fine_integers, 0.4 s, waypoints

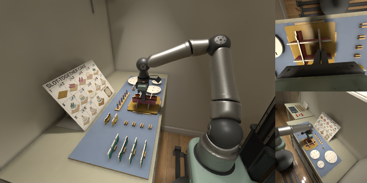R 406 -236 74, -1 0 -100, 2 100 0, 3. Base. Camera 275 419 518, 22 -84 -50, -97 -23 -3
40603,-23581,7429,-325,-31359,-3,276,0,0,0

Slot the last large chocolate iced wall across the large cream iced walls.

40609,-23577,6963,-311,-31360,11,0,-1,-4,0
